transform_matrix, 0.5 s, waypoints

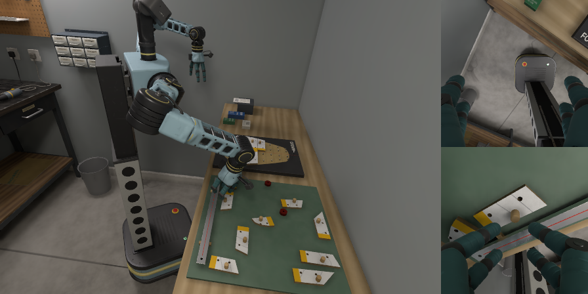R 205 -460 65, -13 25 -96, -89 -46 0, 31, tips 19 -23 131, 19 24 131, -19 23 131, -19 -23 131. L 342 227 293, 0 0 -100, 0 -100 0, 112, tips 19 66 131, 19 -66 131, -19 -66 131, -19 66 131. Base. Camera -98 -1049 678, 36 76 -54, 91 -40 5
right matrix: 0.441 -0.888 -0.127 0.205 -0.852 -0.459 0.253 -0.460 -0.283 -0.003 -0.959 0.065; gripper: 0.031; thumb: 0.019 -0.023 0.131; index: 0.019 0.024 0.131; middle: -0.019 0.023 0.131; ring: -0.019 -0.023 0.131
left matrix: 1.000 0.002 -0.001 0.342 0.002 -1.000 0.000 0.227 -0.001 0.000 -1.000 0.293; gripper: 0.112; thumb: 0.019 0.066 0.131; index: 0.019 -0.066 0.131; middle: -0.019 -0.066 0.131; ring: -0.019 0.066 0.131
base: 0.000 0.000 0.000

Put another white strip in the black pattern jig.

right matrix: 0.445 -0.886 -0.128 0.204 -0.852 -0.463 0.244 -0.460 -0.276 0.000 -0.961 0.064; index: 0.019 0.024 0.132
left matrix: 1.000 0.001 0.000 0.342 0.001 -1.000 0.001 0.227 0.000 -0.001 -1.000 0.293
